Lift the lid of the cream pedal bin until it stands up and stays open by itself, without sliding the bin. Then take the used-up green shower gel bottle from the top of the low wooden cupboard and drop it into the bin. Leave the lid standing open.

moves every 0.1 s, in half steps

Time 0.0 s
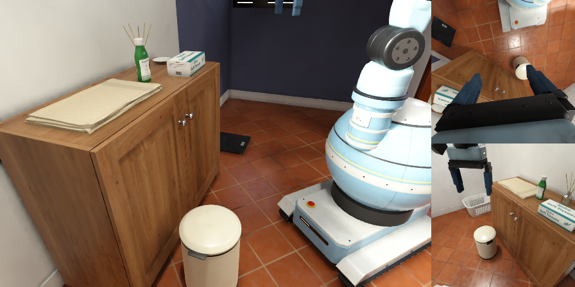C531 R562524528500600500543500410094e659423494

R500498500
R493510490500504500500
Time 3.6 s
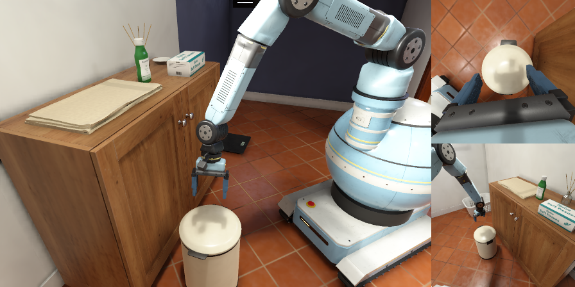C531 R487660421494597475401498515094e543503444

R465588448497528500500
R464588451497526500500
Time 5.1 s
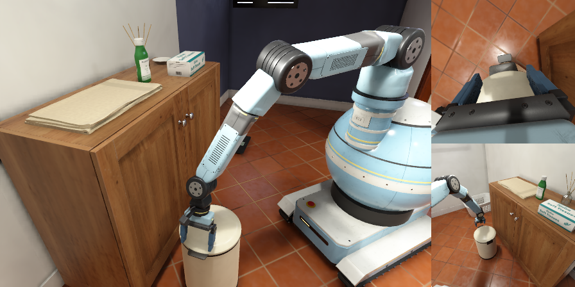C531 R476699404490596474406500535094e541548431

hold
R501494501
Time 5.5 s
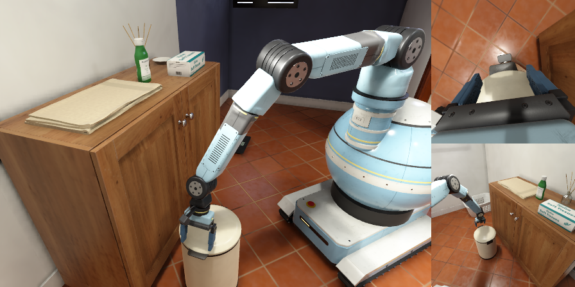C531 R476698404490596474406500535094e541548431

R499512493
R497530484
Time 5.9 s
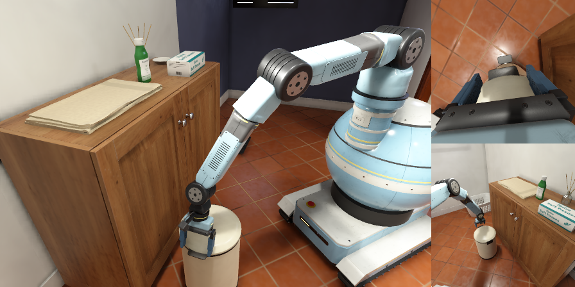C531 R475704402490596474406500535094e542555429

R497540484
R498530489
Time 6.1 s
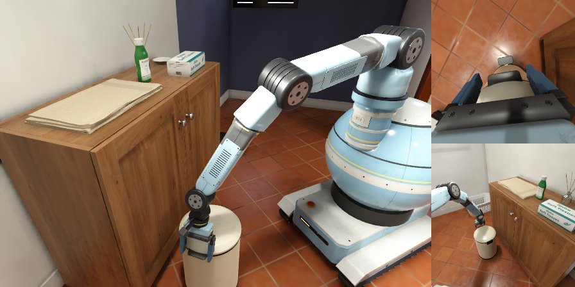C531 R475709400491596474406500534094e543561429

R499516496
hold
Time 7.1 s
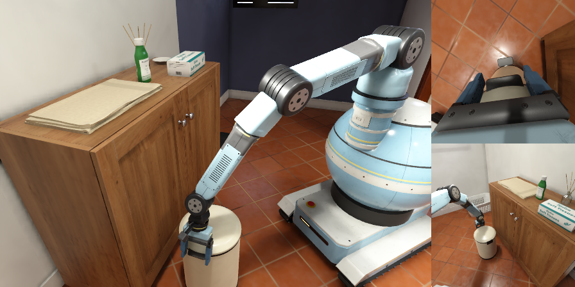C531 R475711399491596474406500534077e543564428

hold
R500496500500500500494
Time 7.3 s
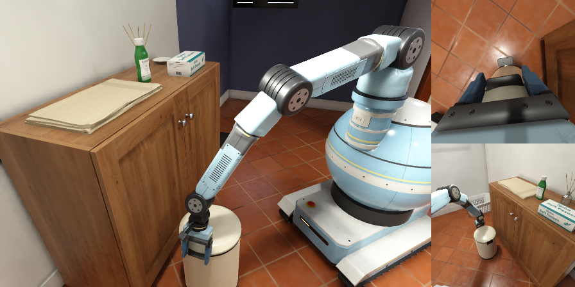C531 R475711399491596474406500534074e543564428

hold
hold
hold
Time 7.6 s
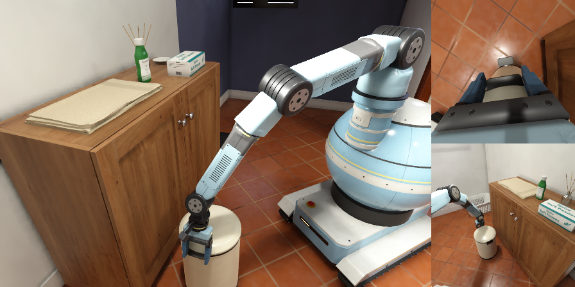C531 R475711399491596474406500534074e543564428

R500498500499500501494
hold
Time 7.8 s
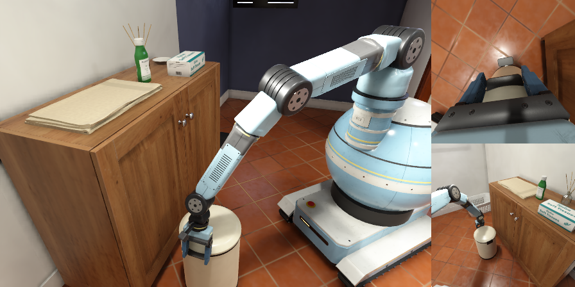C531 R475711399491596474406500534074e543564429

hold
R499470501497500503500
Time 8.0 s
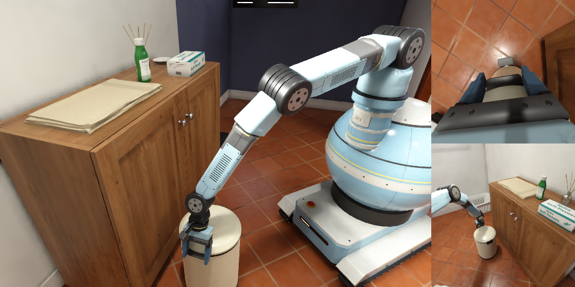C531 R475711399491596474406500534074e543564429

R501440504494500503500
R502412511490500504500
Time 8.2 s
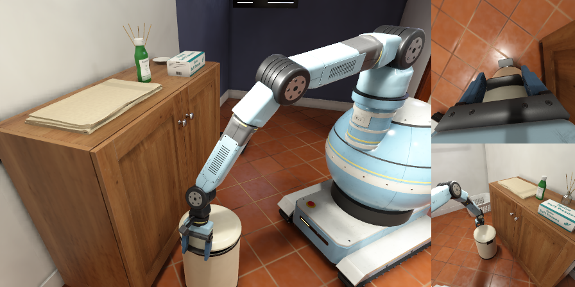C531 R475704400489595471406500534074e541557431

R505402517488500505500e470392554
R507398526487500504500
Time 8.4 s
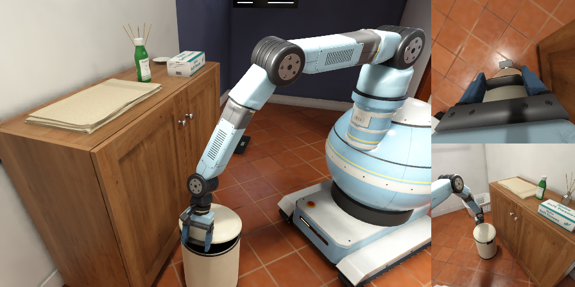C531 R476694401487593466406499534074e538546437

R511400533487500504500
R515402540487500504500
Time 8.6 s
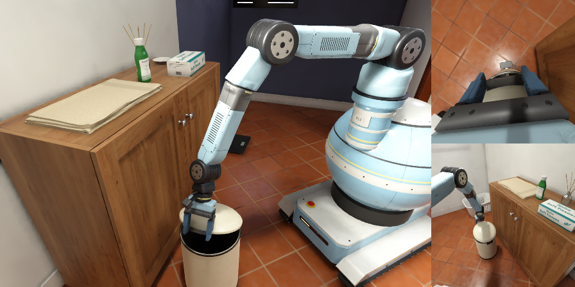C531 R477684405485591462406499534074e534534446

R516406548487500504500
R520412555487500504500
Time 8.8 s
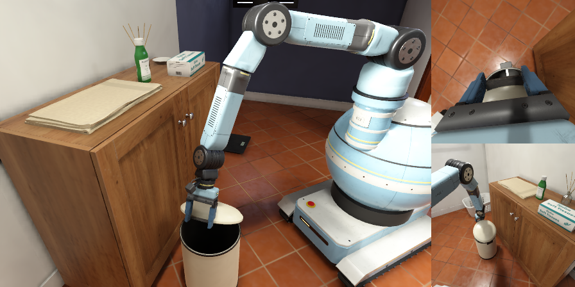C531 R479675410483589458406499534074e532525460

R522416561486500502500
R524422569486500502500
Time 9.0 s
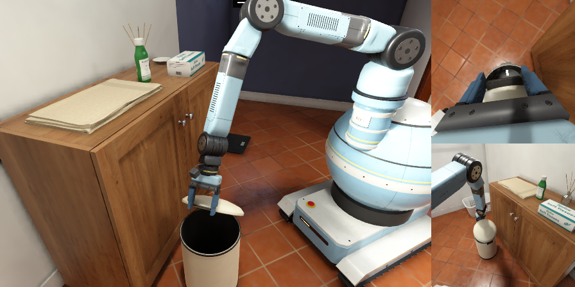C531 R481666416482587453406499534074e530518476

R527430572486500502500
R528438577486500502500
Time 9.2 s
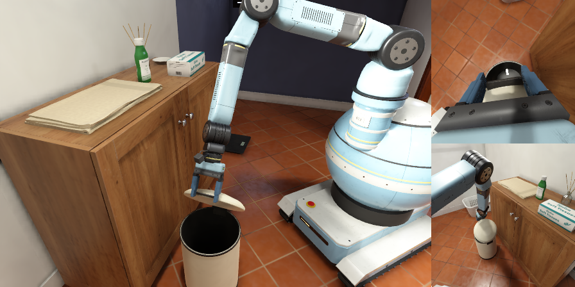C531 R484659424480584449406499534073e530515496

R528446579487500501500
R532454584487500501500
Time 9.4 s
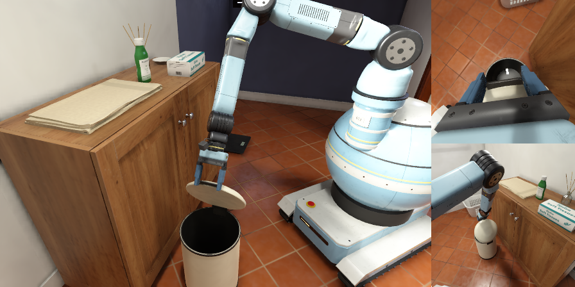C531 R487653432480581446406499534073e532514514

R534460585487500504500
R535468593486500502500
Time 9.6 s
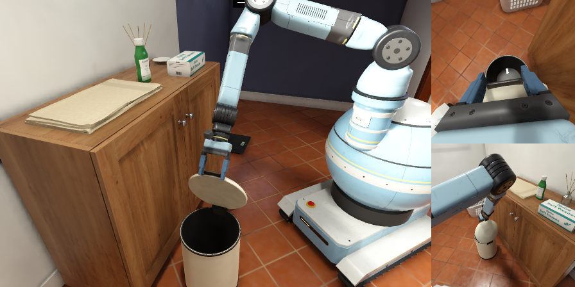C531 R490649441478578441406499534073e537516531

R533476591486500502500
R532486587489502502504
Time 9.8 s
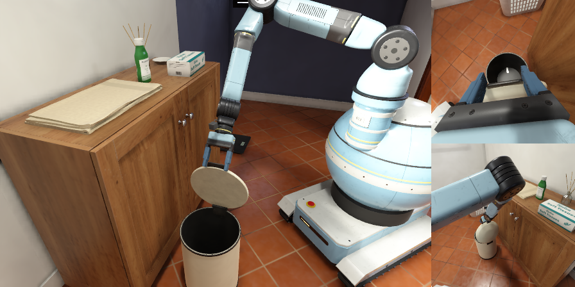C531 R493647451477574437406499534073e542516544

R530494578490502501500
R525500561493502501500
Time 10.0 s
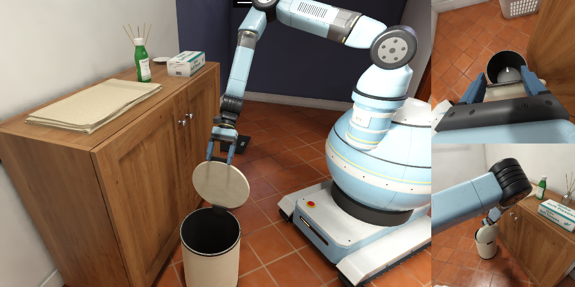C531 R496646458476572435406499534073e546516552

R519502545494502500521
R511504525
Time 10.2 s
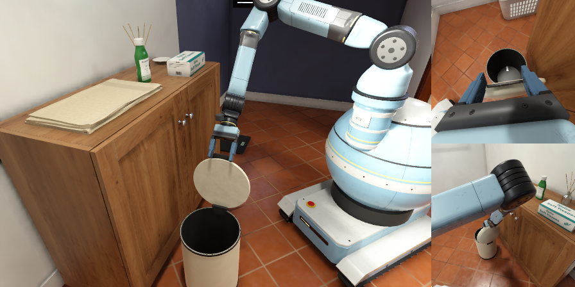C531 R498646462476571434406500534079e549516557

hold
R501498501500500500500
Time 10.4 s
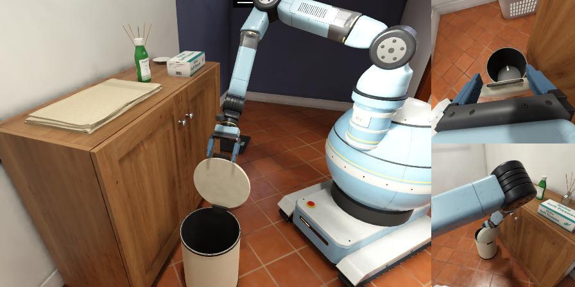C531 R498647463476571434406500534094e550516557

hold
hold
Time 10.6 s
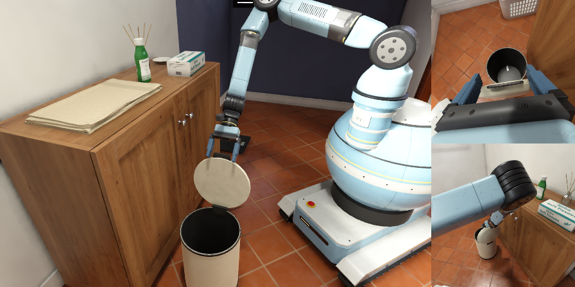C531 R498646463476571434406500534094e550516557

hold
hold
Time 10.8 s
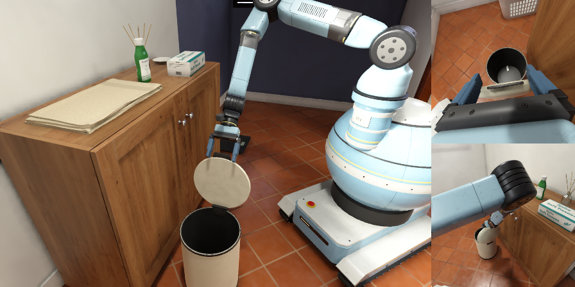C531 R498647463476571434406500534094e550516557

R500470506
R499438511501498501500
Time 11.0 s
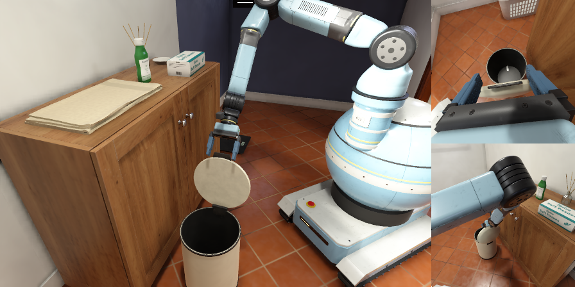C531 R498643464476571434406500534094e550513556

R497414521512492505500e516382448
R491406529524486508500e521362425
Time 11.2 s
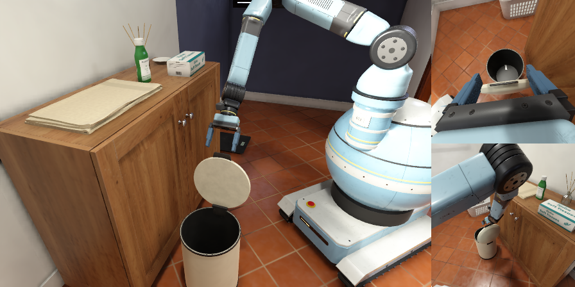C531 R497634466476574437405496530094e552502552

R485408535529482512500e524356398
R481416536529480512500e524366379
